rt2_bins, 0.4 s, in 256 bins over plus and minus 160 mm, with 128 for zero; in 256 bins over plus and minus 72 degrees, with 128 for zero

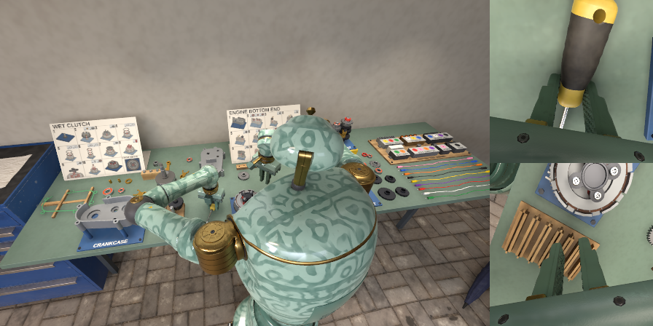R 346 -77 172, 1 0 -100, 90 43 1, 18. L 436 142 13, 0 1 -100, -67 -75 -1, 26. Base. Camera -209 304 865, 66 -34 -67, -46 -89 -1

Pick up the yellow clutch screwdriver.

0 128 128 128 128 128 128 213 127 135 177 128 128 128 254 128 128 128
